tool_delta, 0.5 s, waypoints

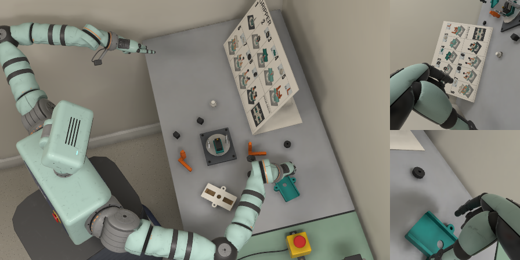R 179 1786 695, 0 100 1, 90 -1 43, 49, tips 13 -2 105, 13 81 105, 5 37 63. L -310 1615 1116, 32 89 34, -94 26 22, 61, tips 13 11 103, 13 -89 104, 5 -37 63. Base. Camera 1838, -6 89 44, 100 7 0

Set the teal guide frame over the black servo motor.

R500499535501499500500t500500500i500500500m500499499 L500500500500500500499t500500500i500500500m500500500 B500500500
